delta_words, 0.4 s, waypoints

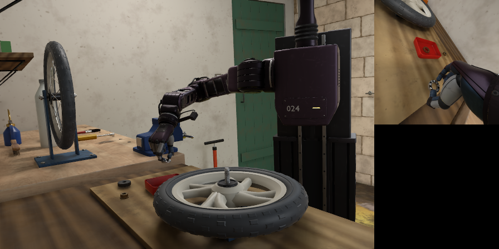R -80 226 920, 0 100 -1, -43 0 -90, 15, tips 15 20 91, 14 57 92, 5 37 53, -9 34 48, -18 35 43. Base. Camera 278, -1 12 99, 100 6 0

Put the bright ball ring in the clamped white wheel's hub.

R right 25 up 51 near 60 ccw 1 close 15t500505498i501495498m500501500r500501499l500500500 B500500500
